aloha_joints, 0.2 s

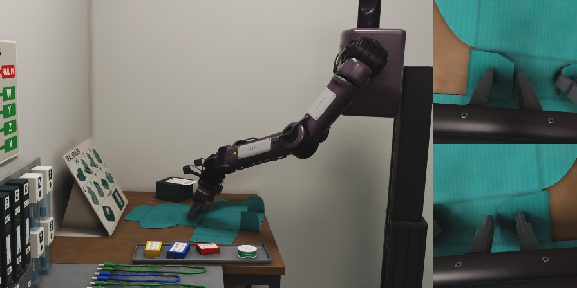R joints 23 2 -17 53 -16 -45 33, 623 -95 27, 44 19 -88, 2 -98 -20, 29. L joints 33 6 -46 51 -21 -41 67, 620 25 42, 44 -18 -88, 2 -98 21, 30. Torso joints 938. Base. Camera 204 1823 589, 18 -97 -16, -98 -19 3
[0.573, 0.108, -0.795, 0.895, -0.367, -0.723, 1.178, 0.28, 0.394, 0.033, -0.305, 0.932, -0.274, -0.777, 0.581, 0.27, 0.938, 0.000, 0.000, 0.000]

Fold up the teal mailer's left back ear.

[0.583, 0.082, -0.808, 0.827, -0.338, -0.682, 1.159, 0.28, 0.397, 0.031, -0.302, 0.921, -0.278, -0.772, 0.580, 0.27, 0.938, 0.000, 0.000, 0.000]
